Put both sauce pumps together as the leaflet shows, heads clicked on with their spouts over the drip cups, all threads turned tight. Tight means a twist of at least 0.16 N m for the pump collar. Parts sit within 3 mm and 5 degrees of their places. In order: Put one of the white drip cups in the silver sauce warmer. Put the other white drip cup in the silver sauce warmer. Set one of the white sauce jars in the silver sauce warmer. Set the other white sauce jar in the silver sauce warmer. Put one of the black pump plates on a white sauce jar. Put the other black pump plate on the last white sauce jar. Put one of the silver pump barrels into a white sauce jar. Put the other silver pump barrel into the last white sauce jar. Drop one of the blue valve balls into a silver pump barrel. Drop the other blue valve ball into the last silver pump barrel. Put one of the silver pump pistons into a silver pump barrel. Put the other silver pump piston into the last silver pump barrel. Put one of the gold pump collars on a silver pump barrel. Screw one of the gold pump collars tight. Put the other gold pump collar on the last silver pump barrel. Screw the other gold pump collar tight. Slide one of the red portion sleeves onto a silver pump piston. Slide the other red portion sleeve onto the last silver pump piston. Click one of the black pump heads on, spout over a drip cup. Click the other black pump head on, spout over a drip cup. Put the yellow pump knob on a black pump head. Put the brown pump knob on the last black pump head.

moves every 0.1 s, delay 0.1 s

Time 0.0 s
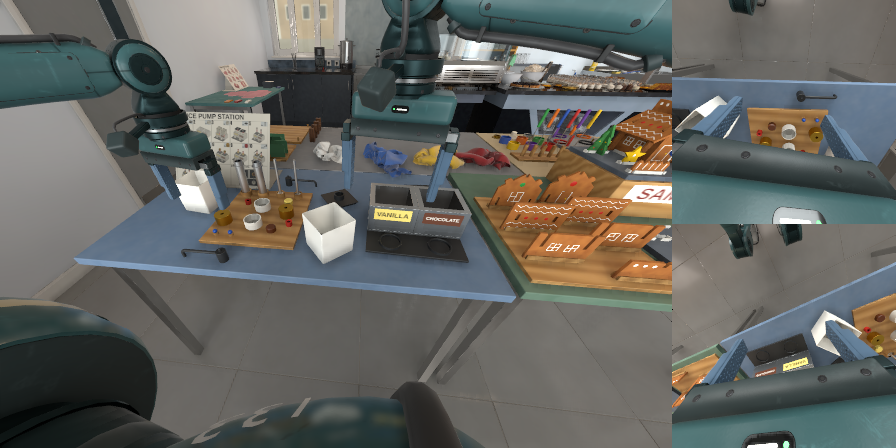C539 R520544320500600500405500530110e578501275 L432562340500600499405501531110e384509282

hold
R500497500 L500497500
R500490500e500491500 L500490500e500491500
R500483500e500482500 L500483500e500482500
R500481500e501479500 L500481500e500479500
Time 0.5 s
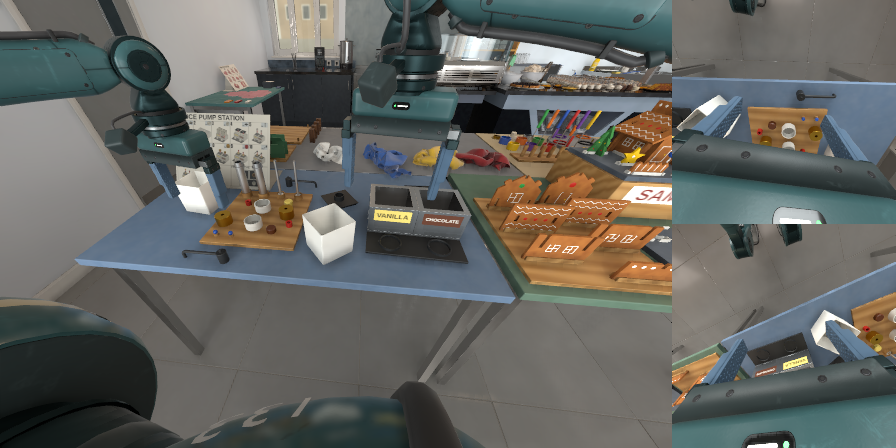C539 R520543320500600500405500530110e578502275 L432561340500600499405501531110e384510282

R500486500e501485500 L500486500e500485500
Re500493500 Le499493501
R500499500 L500499500
hold
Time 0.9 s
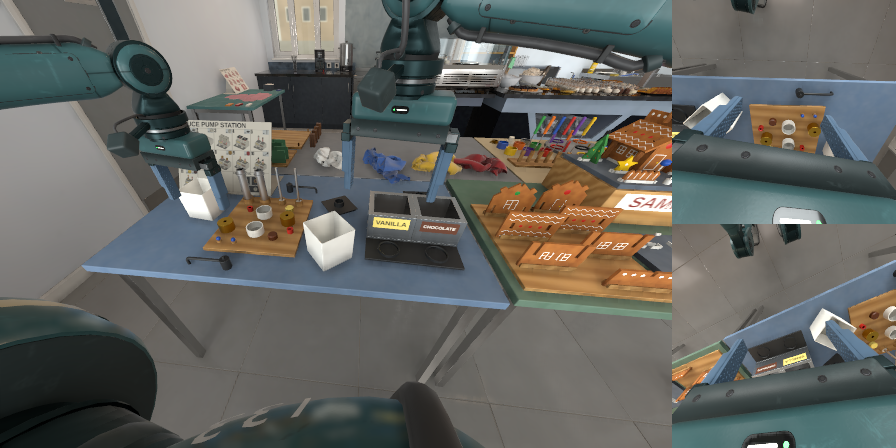C539 R520544320500600500405500530110e578501275 L432562340500600499405501531110e384509282

hold
hold
B503500501
B510500504
B521499508
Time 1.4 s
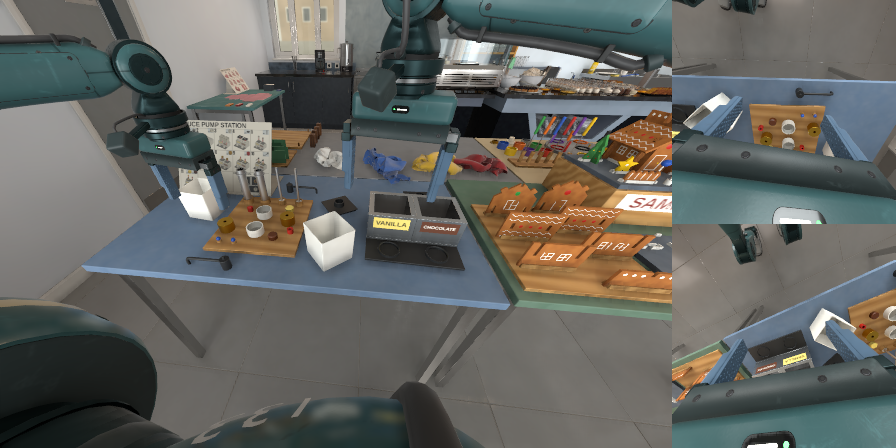C539 R520544320500600500405500530110e578501275 L432562340500600500405501531110e384509282

B533499511
B544499515
B552500518
B558500521
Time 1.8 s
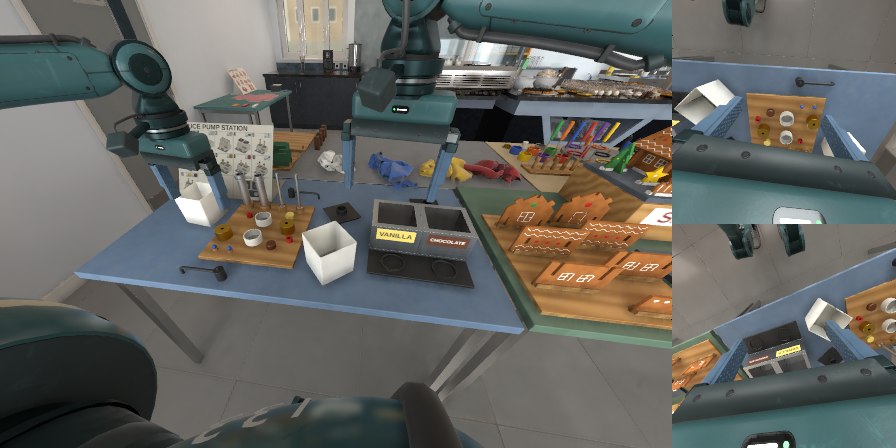C539 R520544320500600500405500530110e577501272 L432562340500600500405501531110e384509280

B563500522
B566499523
B567499523
B565499523
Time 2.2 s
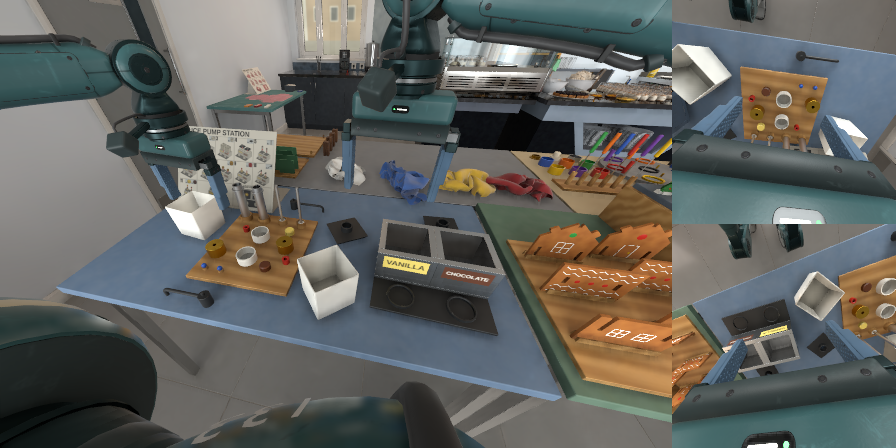C539 R520544320500600500405500530110e578501275 L432562340500600499405501531110e384509282

B562500522
B557500521
B550500518
B540499515
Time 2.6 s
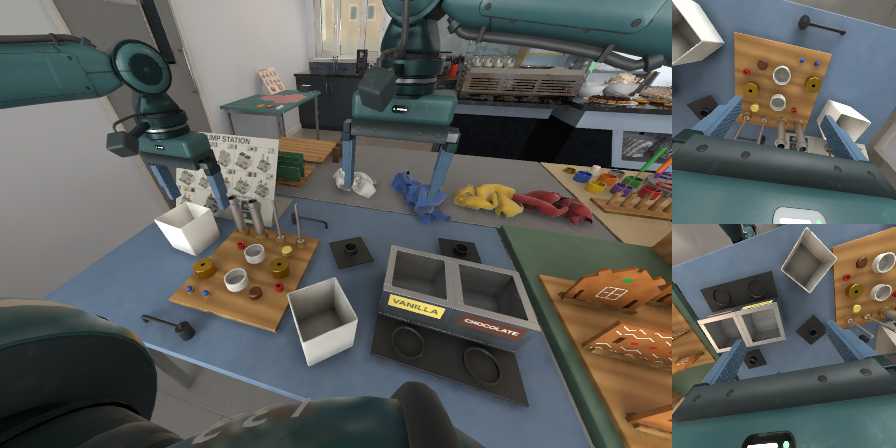C539 R520544320500600500405500530110e577501272 L432562340500600499405501531110e384509280

B530499511
B520500507
hold
hold
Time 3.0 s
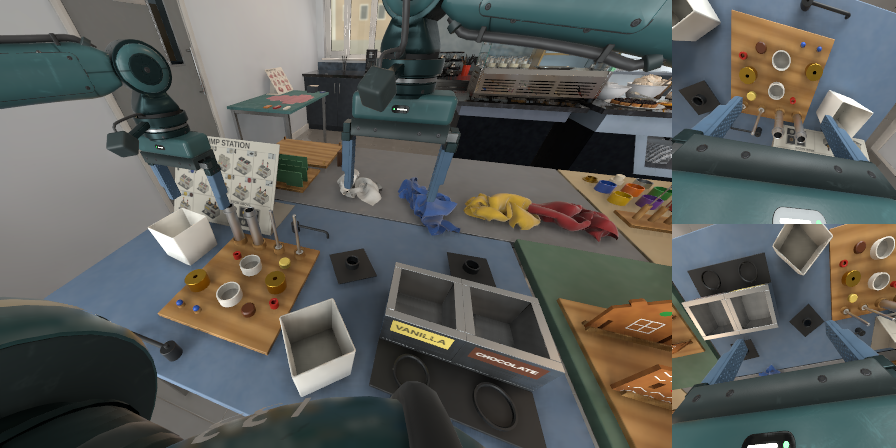C539 R520544320500600500405500530110e578501274 L432562340500600499405501531110e384509281

hold
hold
hold
hold
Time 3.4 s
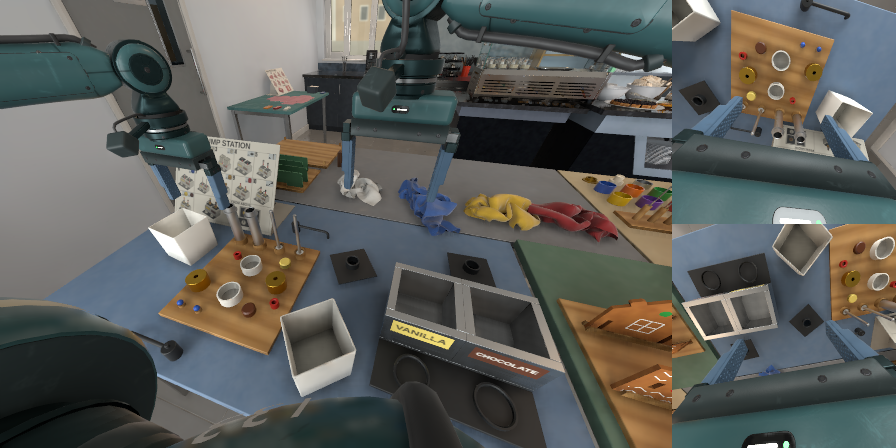C539 R520544320500600500405500530110e578501275 L432562340500600499405501531110e384509282

hold
R509498497500502500500
R520496494500504500500
R535494490500507500500
